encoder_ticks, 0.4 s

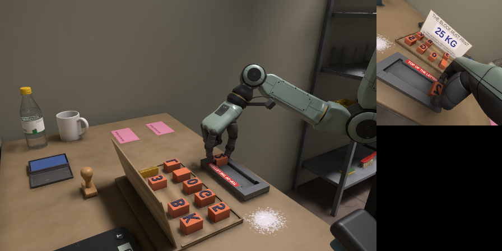R joints 23 0 114 27 -88 -41, 522 -74 45, 0 1 -100, 91 40 1, 24, tips 20 25 149, 21 82 150, 8 54 76, -14 51 68. Torso joints 757. Camera 700 665 464, -10 -92 -39, -99 10 1
2310,2052,3350,2350,1050,1579,24,20,25,149,21,82,150,8,54,76,-14,51,68,757

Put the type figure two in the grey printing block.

2312,2052,3346,2351,1053,1575,9,20,32,148,22,75,149,8,54,76,-14,52,68,757
